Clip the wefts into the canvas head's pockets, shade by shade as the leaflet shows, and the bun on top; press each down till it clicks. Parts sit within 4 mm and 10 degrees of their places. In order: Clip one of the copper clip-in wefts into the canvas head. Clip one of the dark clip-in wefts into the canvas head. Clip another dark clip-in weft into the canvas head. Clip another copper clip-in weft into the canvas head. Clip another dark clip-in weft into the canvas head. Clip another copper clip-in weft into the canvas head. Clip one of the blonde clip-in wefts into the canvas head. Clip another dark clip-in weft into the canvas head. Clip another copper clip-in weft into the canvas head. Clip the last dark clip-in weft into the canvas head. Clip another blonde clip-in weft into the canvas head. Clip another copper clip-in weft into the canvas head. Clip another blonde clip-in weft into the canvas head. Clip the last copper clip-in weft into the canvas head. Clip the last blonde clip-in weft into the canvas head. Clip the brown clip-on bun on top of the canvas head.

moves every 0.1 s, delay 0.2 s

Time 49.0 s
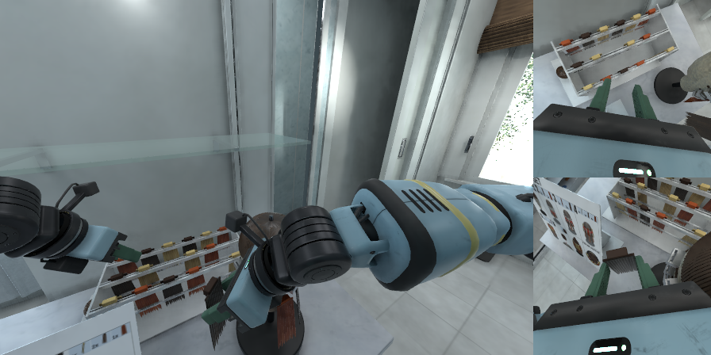C520 R479578308435572525536500593045e590529297 L421576332506581558600499491039e364542247

R502509506499521499500e481496504 L463517526499482500500
R502508505499522498500 L465516526498482500500
R503507504497522496500 L467518526497482500500
R503504504496523496500 L468519527497483499500
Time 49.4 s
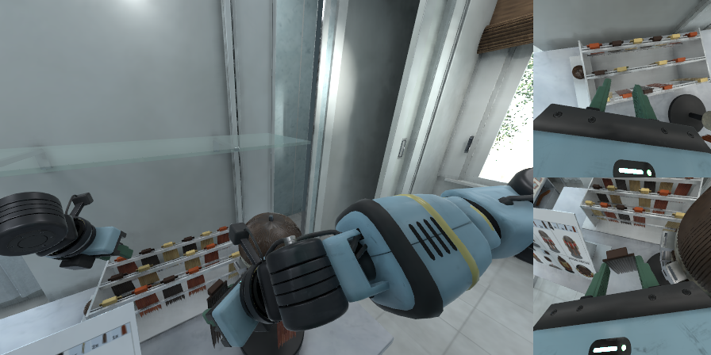C520 R480581310444572541560501580045e585529298 L406584342492582557599499515039e365542249

R503504503496523496500 L470522527497485499500
R503505502497522497500e474493501 L475523525497488499500
R503505502499519499500e477495500 L481523521498491499500
R503505502500516500500e482497500 L487521517499494500500
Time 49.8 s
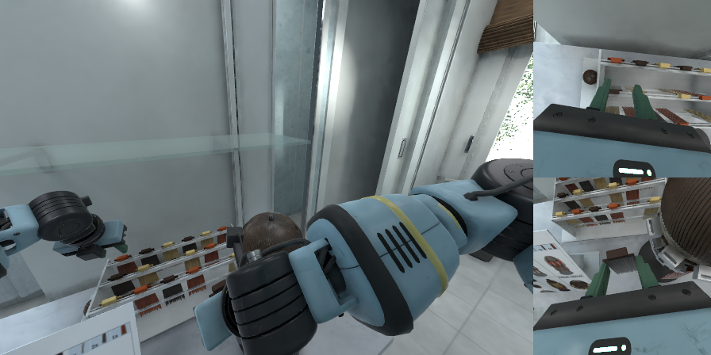C520 R481584312464577553583501555045e574526300 L392592354480585549592499539039e370545258

R503506502500513500500 L492518513500497500500
R502505502501509500500 L495513509500499500500
R501503501501506500500 L496508505
L499504503
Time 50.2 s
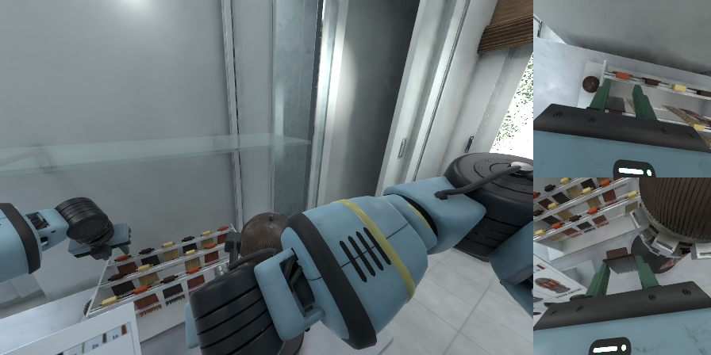C520 R482586313479578559594501533045e566525300 L385602361476586545588499548039e375548264

R500500500500501500500 L500502502
hold
hold
hold
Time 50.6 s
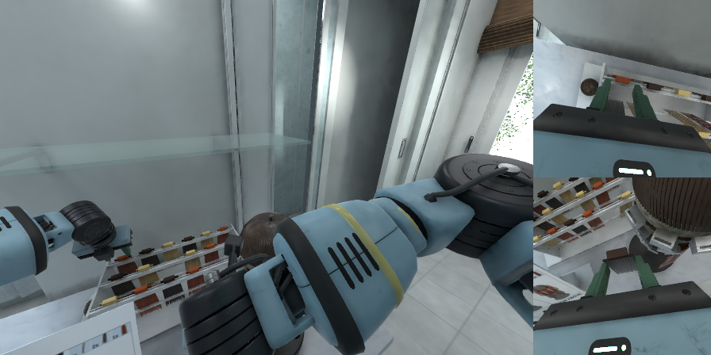C520 R482587313482577561596501527045e564526300 L384604363476586545588499548039e376549266

hold
R501502500500502500500 L498506503
R502505499500504500500 L497511506
R503509498499508500500 L497512507
R505513497499512500500 L497509506
